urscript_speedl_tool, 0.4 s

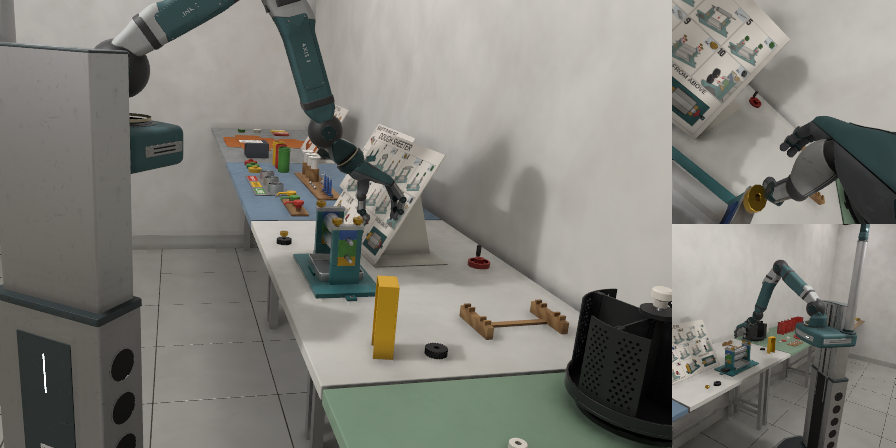R 118 359 1413, 12 99 2, 97 -12 23, 48, tips 18 23 123, 21 86 126, 4 86 125. Base. Camera 1389, 2 26 96, 100 -6 0

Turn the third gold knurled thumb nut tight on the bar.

speedl(in_tool([0.047, 0.039, 0.004, 0.01, 0.00, -0.07]), a=5)
rq_move(53)
set_thumb([0.002, 0.014, 0.001])
set_index([0.000, 0.000, 0.000])
set_middle([0.000, 0.000, 0.000])
set_base([-0.001, 0.000, 0.002])
